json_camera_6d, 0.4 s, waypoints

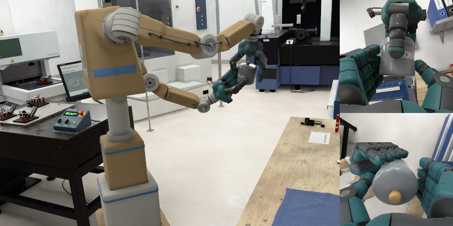R 393 -205 1773, 2 82 57, 97 12 -20, 106, tips 0 -68 180, 43 64 183, 14 64 183, -14 64 183, -43 64 183. L 381 -180 1797, 75 -50 -44, -18 50 -85, 78, tips 0 56 180, 43 -48 184, 14 -48 184, -14 -48 184, -43 -48 184. Camera 583, -8 -95 -30
{"right": {"position": [0.393, -0.205, 1.773], "rotation": [0.228, -0.560, 0.796, 0.973, 0.117, -0.197], "gripper": 0.106, "thumb": [0.000, -0.068, 0.180], "index": [0.043, 0.064, 0.183], "middle": [0.014, 0.064, 0.183], "ring": [-0.014, 0.064, 0.183], "little": [-0.043, 0.064, 0.183]}, "left": {"position": [0.381, -0.180, 1.797], "rotation": [-0.643, -0.712, -0.282, -0.176, 0.496, -0.850], "gripper": 0.078, "thumb": [0.000, 0.056, 0.180], "index": [0.043, -0.048, 0.184], "middle": [0.014, -0.048, 0.184], "ring": [-0.014, -0.048, 0.184], "little": [-0.043, -0.048, 0.184]}}

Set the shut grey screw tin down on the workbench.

{"right": {"position": [0.391, -0.207, 1.770], "rotation": [0.228, -0.560, 0.796, 0.973, 0.116, -0.197], "gripper": 0.106, "thumb": [0.000, -0.068, 0.180], "index": [0.043, 0.064, 0.183], "middle": [0.014, 0.065, 0.183], "ring": [-0.014, 0.064, 0.183], "little": [-0.043, 0.064, 0.183]}, "left": {"position": [0.381, -0.180, 1.796], "rotation": [-0.643, -0.712, -0.282, -0.176, 0.496, -0.851], "gripper": 0.062, "thumb": [0.000, 0.034, 0.178], "index": [0.043, -0.038, 0.183], "middle": [0.014, -0.038, 0.183], "ring": [-0.014, -0.037, 0.182], "little": [-0.043, -0.037, 0.182]}}
